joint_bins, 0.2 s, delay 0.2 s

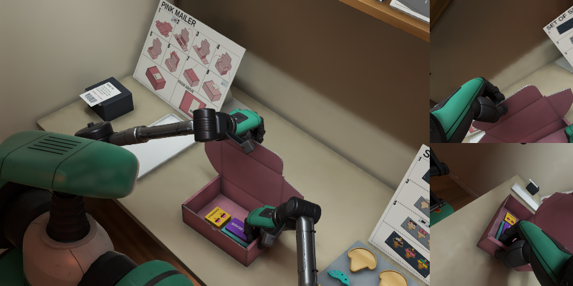R joints 59 43 -51 94 91 -76 -53, 501 -113 56, -1 0 -100, -1 100 0, 5, tips 15 38 124, 21 57 125, 4 58 125, -12 57 122, -28 57 109. L joints 81 16 -57 101 23 -96 58, 596 -11 272, 30 -1 -95, -95 0 -30, 0, tips 15 -41 124, 21 -54 125, 4 -54 125, -13 -54 122, -28 -57 110. Torso joints 196. Base. Camera -252 -645 1250, 55 49 -68, 67 -74 0

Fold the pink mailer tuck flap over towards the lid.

128 128 128 128 128 128 128 0 128 125 130 128 130 128 129 129 128 128 128 128 128 128 128 120 137 115 147 96 136 141 0 128 128 128 128 128 128 128 128 128 128 128 128 128 128 128 128 128 128 128
